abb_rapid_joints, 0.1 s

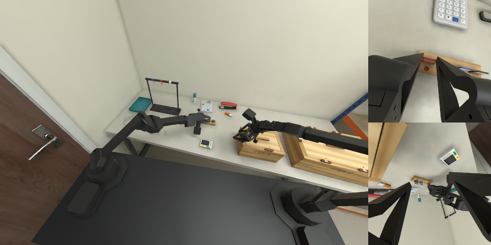R joints 34 -9 130 33 27 -44, 349 -210 152, 33 53 -78, -81 59 6, 66. L joints 53 57 50 -45 50 -108, 551 9 44, 70 -4 -71, -5 -100 1, 23. Camera -128 14 706, 67 12 -73, 17 -99 0
T_ROB_R: MoveAbsJ [34.4,-9.0,129.9,33.3,27.1,-44.2], vmax, fine, tool0;
T_ROB_R: g_MoveTo 66.0;
T_ROB_L: MoveAbsJ [52.5,56.6,50.2,-44.5,49.8,-107.6], vmax, fine, tool0;
T_ROB_L: g_MoveTo 22.8;

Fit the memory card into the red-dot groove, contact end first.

T_ROB_L: MoveAbsJ [52.5,56.6,50.4,-44.7,49.6,-107.2], vmax, fine, tool0;
T_ROB_L: g_MoveTo 37.8;
